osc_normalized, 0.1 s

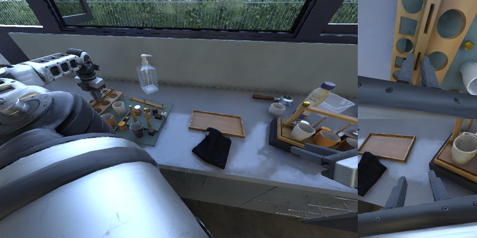R 502 -53 123, 40 71 -58, 87 -49 0, 41. L 132 738 70, -6 11 -99, 55 -83 -13, 15. Base. Head 48 45. Camera 95 61 443, 48 52 -71, 74 -67 0

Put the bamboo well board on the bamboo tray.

[0.000, 0.000, 0.000, 0.000, 0.000, 0.000, 0.25, 0.030, -0.042, 0.134, -0.010, -0.011, 0.054, 0.89, 0.000, 0.000, 0.000, 0.000, 0.000]
